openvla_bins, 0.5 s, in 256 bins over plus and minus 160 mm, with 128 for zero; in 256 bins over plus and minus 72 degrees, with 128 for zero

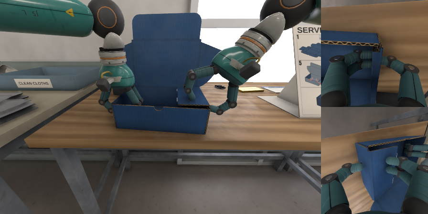R 100 -6 319, -53 73 43, -84 -52 -15, 47, tips 0 -32 130, 12 31 130, -12 32 131. L -112 23 369, 1 88 48, -99 -5 10, 5, tips 0 12 128, 12 -10 128, -12 -10 128. Base. Head -1 26. Camera 199, 0 -90 -44

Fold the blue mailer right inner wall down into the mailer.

128 146 137 128 142 102 83 128 131 128 128 125 127 128 125 127 128 128 128 128 128 128 0 128 128 128 128 128 128 128 128 128 128 128 128 128 128
